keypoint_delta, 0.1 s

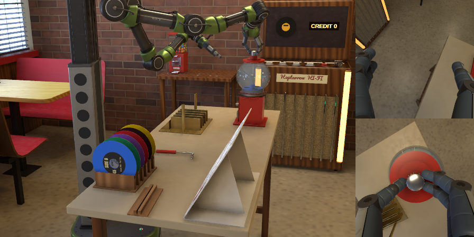R 392 301 2231, 22 94 26, 77 0 -64, 24, tips 0 -21 145, 12 20 147, -12 19 146. L 241 378 2675, 74 67 8, 11 0 -99, 126, tips 0 74 145, 12 -72 147, -12 -72 147. Base. Camera 690, 0 28 96, 100 2 0

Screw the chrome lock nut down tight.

R492500509534500477497500491t500516494i500487496m500489497 L500500500t500500500i500500500m500500500 B500500500
